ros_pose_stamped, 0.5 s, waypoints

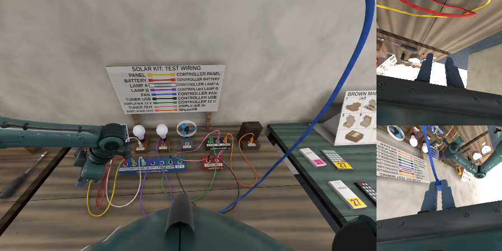R 257 -111 604, 36 62 -69, -86 51 1, 10. L 321 335 165, -19 68 -71, -96 -26 0, 25. Base. Camera 113 -4 567, 75 -3 -66, -5 -100 0
right_pose: {position: {x: 0.2570, y: -0.1113, z: 0.6040}, orientation: {x: -0.454, y: 0.800, z: 0.198, w: 0.338}}
right_gripper: {position: 0.0099}
left_pose: {position: {x: 0.3215, y: 0.3345, z: 0.1652}, orientation: {x: -0.734, y: 0.561, z: 0.304, w: 0.233}}
left_gripper: {position: 0.0249}
base: {forward: 0.0000, left: 0.0000, turn_left: 0.000}

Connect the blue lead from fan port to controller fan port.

right_pose: {position: {x: 0.2769, y: -0.2059, z: 0.5097}, orientation: {x: -0.259, y: 0.930, z: 0.094, w: 0.244}}
right_gripper: {position: 0.0002}
left_pose: {position: {x: 0.3214, y: 0.3348, z: 0.1656}, orientation: {x: -0.734, y: 0.561, z: 0.304, w: 0.233}}
base: {forward: 0.0000, left: -0.0001, turn_left: 0.000}
